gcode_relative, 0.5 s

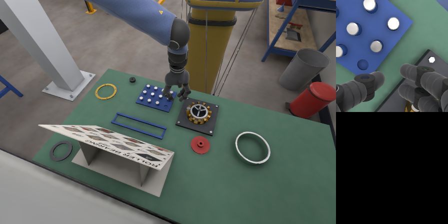R 529 -190 76, 0 2 -100, -37 93 2, 20, tips 0 -22 177, 15 20 178, -15 21 178. Base. Camera 1049 -172 707, -56 -6 -83, -11 99 0

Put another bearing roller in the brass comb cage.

G91 G1 X-25.4 Y-42.0 Z-18.3 A-0.3 B0.0 C-4.0 S20.1
M100 (base) 0.1 0.1 0.0
